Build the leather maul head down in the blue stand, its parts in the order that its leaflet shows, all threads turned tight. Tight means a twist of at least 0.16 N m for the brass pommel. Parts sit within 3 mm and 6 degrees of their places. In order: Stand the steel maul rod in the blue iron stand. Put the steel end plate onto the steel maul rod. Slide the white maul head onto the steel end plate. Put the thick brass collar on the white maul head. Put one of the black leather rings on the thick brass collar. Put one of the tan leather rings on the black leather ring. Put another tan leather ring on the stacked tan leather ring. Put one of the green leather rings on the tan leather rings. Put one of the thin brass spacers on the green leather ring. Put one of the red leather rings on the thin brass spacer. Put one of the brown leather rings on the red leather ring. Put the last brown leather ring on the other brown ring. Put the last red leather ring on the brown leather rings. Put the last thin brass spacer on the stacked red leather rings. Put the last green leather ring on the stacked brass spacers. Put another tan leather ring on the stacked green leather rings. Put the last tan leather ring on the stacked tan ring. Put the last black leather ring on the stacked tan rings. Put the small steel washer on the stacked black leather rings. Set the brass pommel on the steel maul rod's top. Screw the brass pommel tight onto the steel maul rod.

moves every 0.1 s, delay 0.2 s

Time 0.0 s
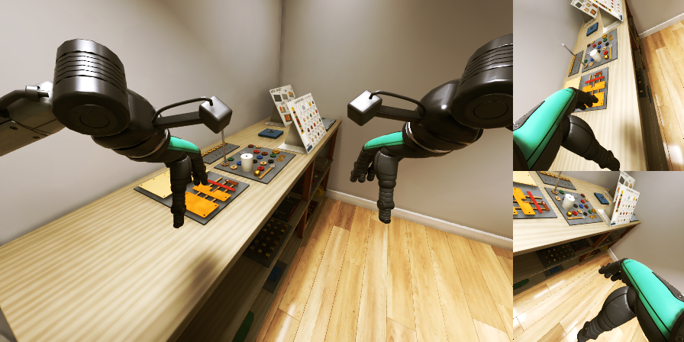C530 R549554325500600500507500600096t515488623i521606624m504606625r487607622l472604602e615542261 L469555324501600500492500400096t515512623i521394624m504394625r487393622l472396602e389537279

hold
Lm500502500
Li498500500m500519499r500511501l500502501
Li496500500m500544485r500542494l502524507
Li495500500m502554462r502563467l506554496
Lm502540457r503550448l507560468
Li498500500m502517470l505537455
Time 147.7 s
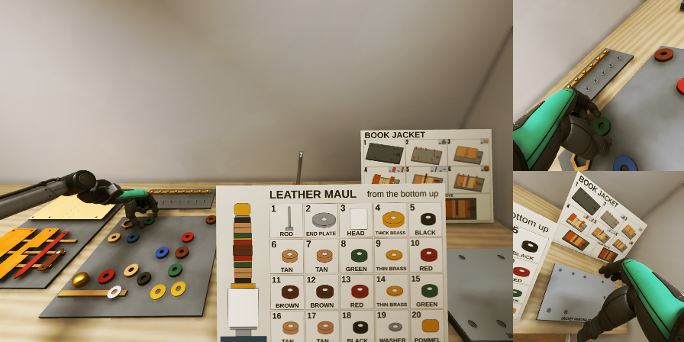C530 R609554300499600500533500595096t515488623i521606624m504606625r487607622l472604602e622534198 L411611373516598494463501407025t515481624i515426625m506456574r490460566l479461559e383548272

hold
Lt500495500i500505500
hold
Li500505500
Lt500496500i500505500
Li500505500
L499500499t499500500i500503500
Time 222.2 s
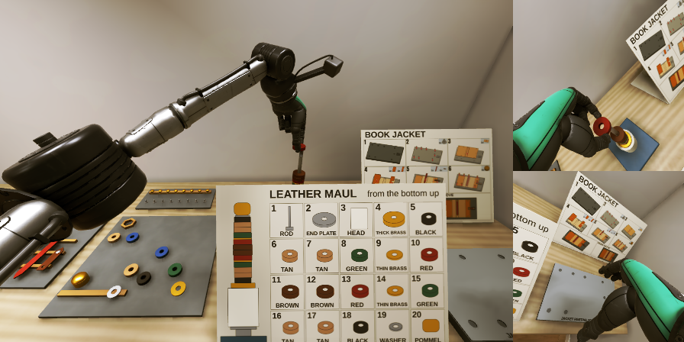C530 R609554299499600500533500595096t515488623i521606624m504606625r487607622l472604602e622534198 L527549373516598493463500407017t515475624i515430625m507456567r490458560l479459554e448530302

L503500499
L502501499
L501502499
L500504499
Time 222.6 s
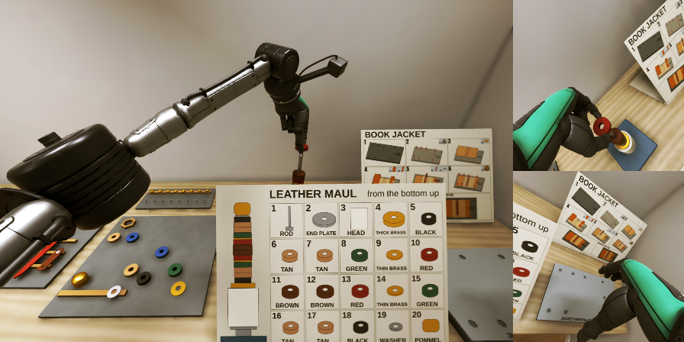C530 R609554299499600500532500595096t515488623i521606624m504606625r487607622l472604602e622534198 L529549372516598493463500407017t515475624i515430625m507456567r490458560l479459554e450530302

L499505500
L499506500e496501500
L500505500e497499500
L500505500
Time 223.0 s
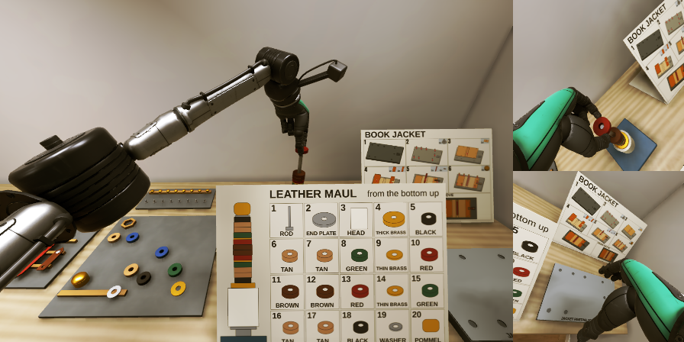C530 R609554299499600500532500595096t515488623i521606624m504606625r487607622l472604602e622534198 L529551372516598493463500407017t515475624i515430625m507456567r490458560l479459554e449531302

L500504500
hold
hold
hold
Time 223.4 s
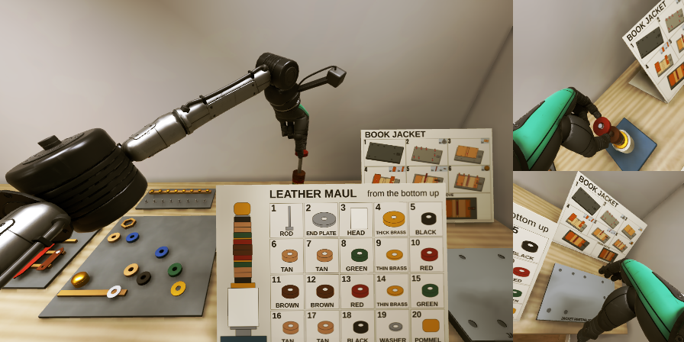C530 R609554299499600500532500595096t515488623i521606624m504606625r487607622l472604602e622534198 L529553372516598493463500407017t515475624i515430625m507456567r490458560l479459554e448531302

L498506500497500494500
L497512500495500487500
L496514501494500484500
L497514501494500484500
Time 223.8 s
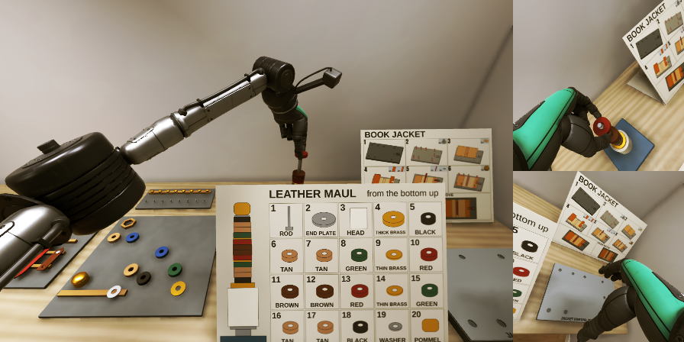C530 R609554299499600500533500595096t515488623i521606624m504606625r487607622l472604602e622534198 L529554372522597491463499407017t515475624i515430625m507456567r490458560l479459554e447533302

L498517500495500487500
L498519500496500491500
L499519500498500495500
L500516500
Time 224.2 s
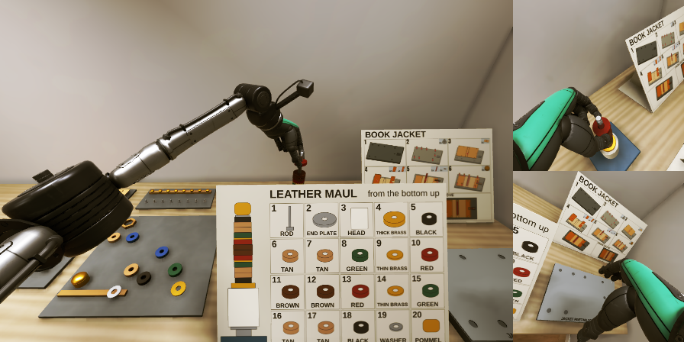C530 R609554299499600500532500595096t515488623i521606624m504606625r487607622l472604602e622534198 L528561372541590483463499407017t515475624i515430625m507456567r490458560l479459554e440542303

L500509499
hold
hold
hold
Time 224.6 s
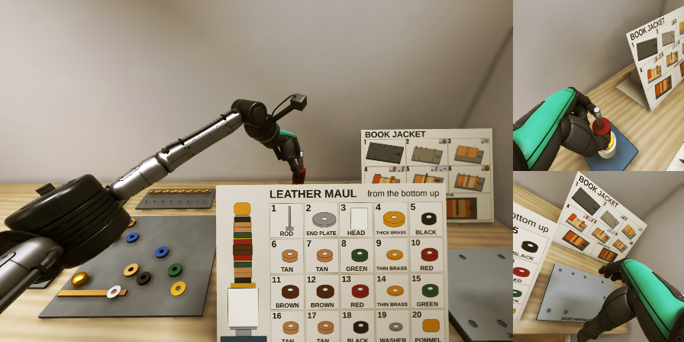C530 R609554299499600500533500595096t515488623i521606624m504606625r487607622l472604602e622534198 L528566372544588482463500407017t515475624i515430625m507456567r490458560l479459554e437547302

Lt500498500i501502500
Lt501500500i500501500
Lt500501500i500499500
Lt500502500i500498500
Lt500502500i500498500
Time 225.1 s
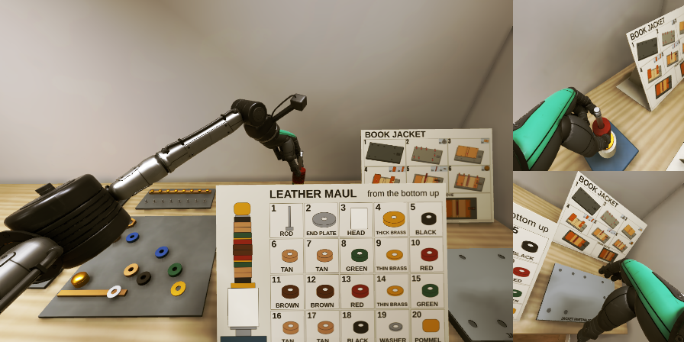C530 R609554299499600500532500595096t515488623i521606624m504606625r487607622l472604602e622534198 L528566372544588482463500407019t515476624i515429625m507456567r490458560l479459554e437547302

Lt500503500i500497500
Lt500504500m500501503r500500502l500500502
Lm500501505r500500503
Lm500500505r499500503
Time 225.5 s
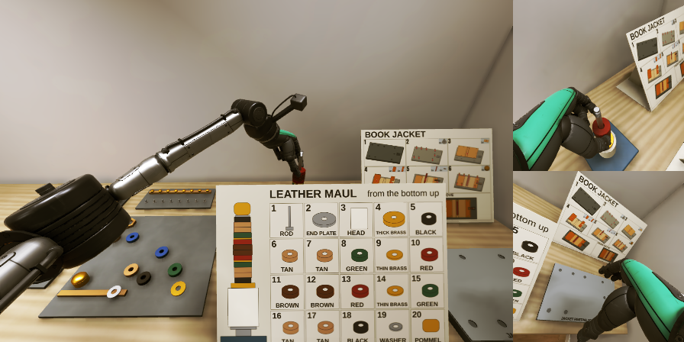C530 R609554299499600500532500595096t515488623i521606624m504606625r487607622l472604602e622534198 L528566372544588482463500407023t515479624i515426625m507456568r490458560l479459555e437547302

Lm500500504l500500502
Lr500500502
hold
L494497502r500500502l500501501
L483492506r500501501
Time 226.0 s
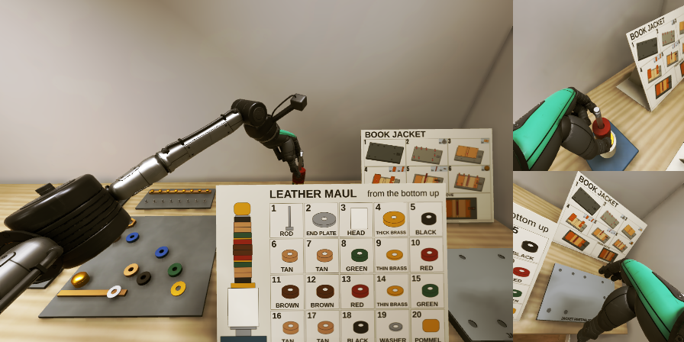C530 R609554299499600500532500595096t515488623i521606624m504606625r487607622l472604602e622534198 L528566372544588482463500407025t515481624i515426625m507457574r490458564l478459557e437547302

L471491505500502500500r500501501
L462496498499505500500r500501501l501500501
L459505488499508500500e464508492
L461513477500510500500l501500501
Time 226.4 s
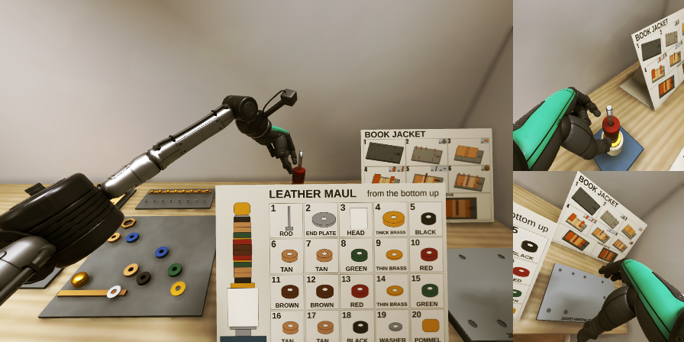C530 R609554299499600500532500595096t515488623i521606624m504606625r487607622l472604602e622534198 L520563374543588482461500408025t515481624i515426625m507457574r490459565l478460558e430548302

L463518470500512500500l500501501
L465521467499513500500
L465521468499513500500
L465521468499513499500
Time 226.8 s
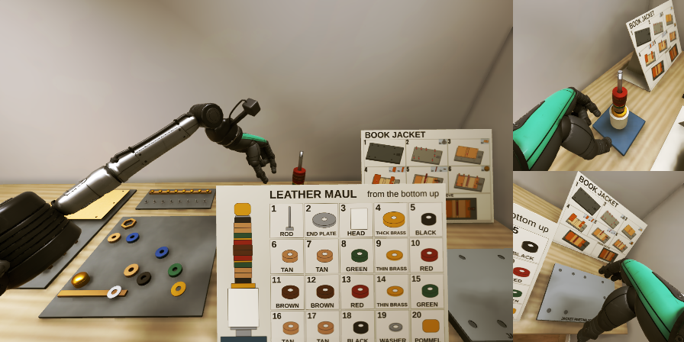C530 R609554299499600500532500595096t515488623i521606624m504606625r487607622l472604602e622534198 L503569364540588476448500414025t515481624i515426625m507457574r490460566l479461560e413555295

L464521468499513499500
L464521467499512500500
L465520467500512500500e469505474
L465520468500512500500
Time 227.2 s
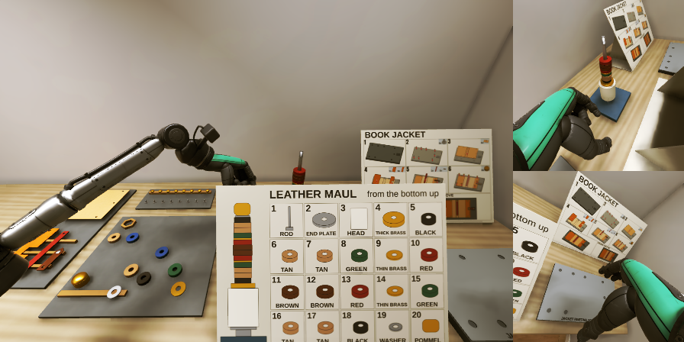C530 R609554299499600500532500595096t515488623i521606624m504606625r487607622l472604602e622534198 L488578350536588469434500425025t515481624i515426625m507457574r490460566l478461560e399561285

L465521468499511500500
L465522468499510500500
L465524469499511500500
L466525470499512500500
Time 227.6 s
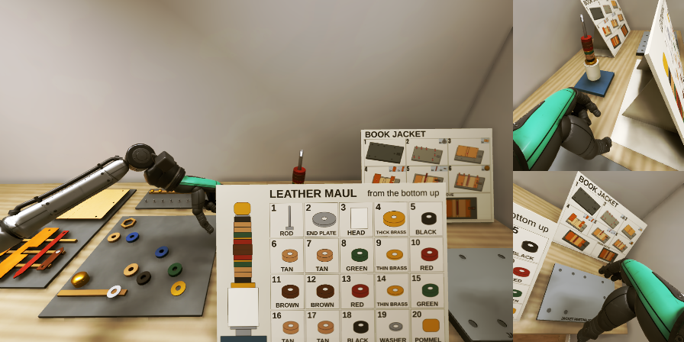C530 R609554299499600500532500595096t515488623i521606624m504606625r487607622l472604602e622534198 L473587337530588464423500436025t515481624i515426625m507457574r490460566l478461560e387561273

L469527471499511500500
L472528474499509500500
L477526479499506500500
L484523485
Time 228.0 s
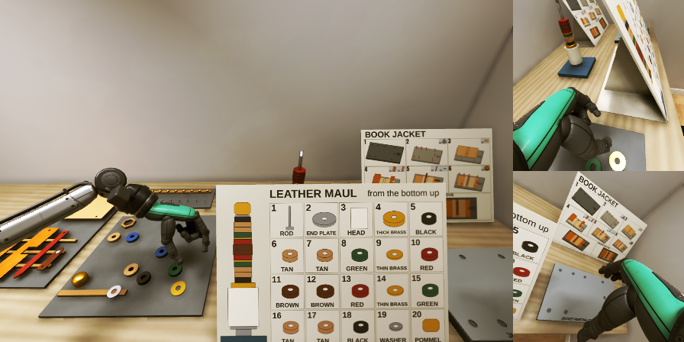C530 R609554299499600500532500595096t515488623i521606624m504606625r487607622l472604602e622534198 L460596326525588460415500448025t515481624i515426625m507457574r490460566l478461560e381561264

L491516492500501500500
L496507497
hold
hold
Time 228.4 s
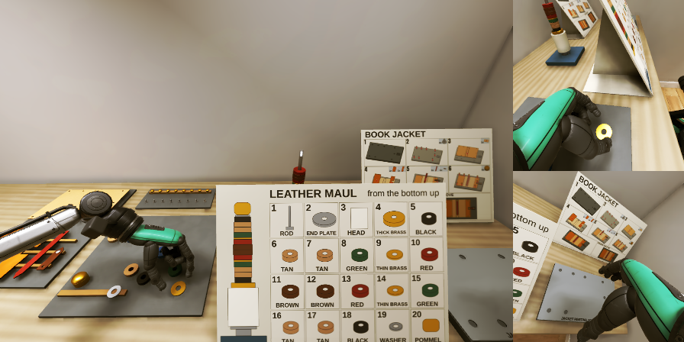C530 R609554299499600500532500595096t515488623i521606624m504606625r487607622l472604602e622534198 L452606319523588458412500452025t515481624i515426625m507457574r490460566l478461560e377560257

L501500500
L501501499
L501503498
L501504499
L500504500
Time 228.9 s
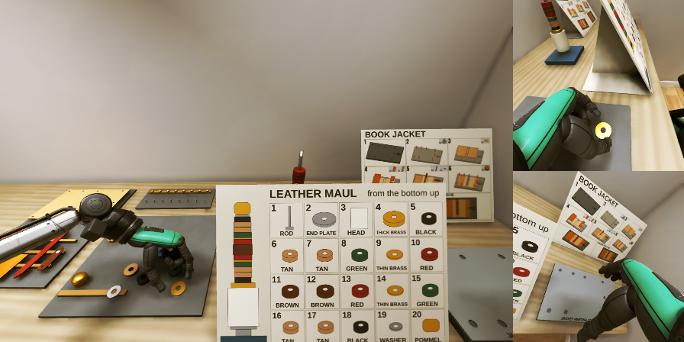C530 R609554299499600500532500595096t515488623i521606624m504606625r487607622l472604602e622534198 L453607318523588458412500452025t515481624i515426625m507457574r490460566l478461560e377560257

L500504500
L500504500
L500504500
L500504499
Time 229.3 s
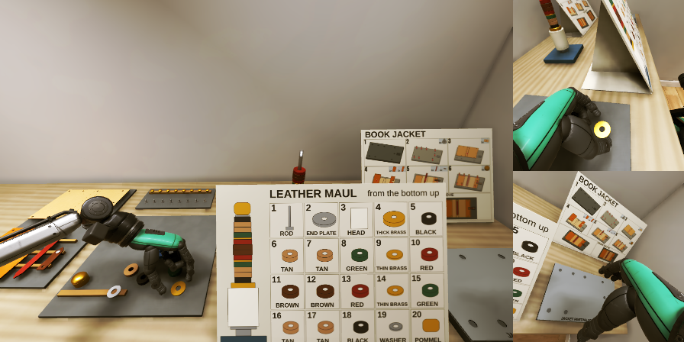C530 R609554299499600500532500595096t515488623i521606624m504606625r487607622l472604602e622534198 L453609318523588458412500452025t515481624i515426625m507457574r490460566l478461560e377561257

L500504499
L500504500
L500503500
L500503500
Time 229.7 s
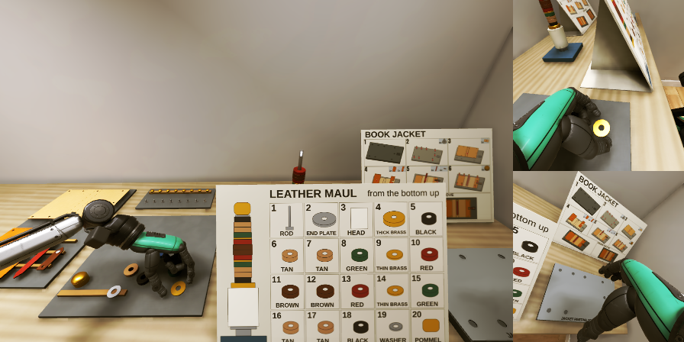C530 R609554299499600500532500595096t515488623i521606624m504606625r487607622l472604602e622534198 L453611318523588458412500452025t515481624i515426625m507457574r490460566l478461560e377561257

L500500500t500499500
hold
hold
hold
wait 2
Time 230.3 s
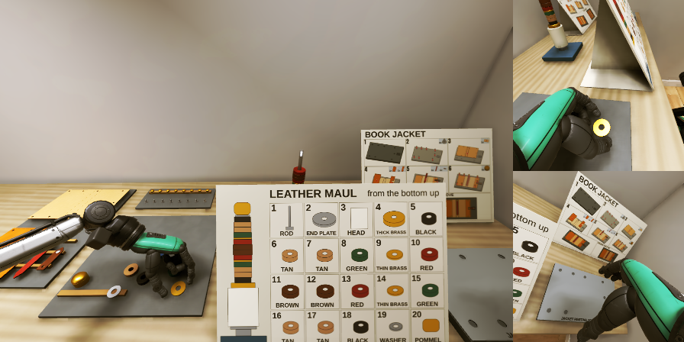C530 R609554299499600500533500595096t515488623i521606624m504606625r487607622l472604602e622534198 L453611318523588458412500452024t515481624i515426625m507457574r490460566l478461560e378561257

Lt500495500i500504500
hold
Lt500495500i500504500
Lt500496500i500504500
Lt499496500i500504500
Lt499496500i500505500
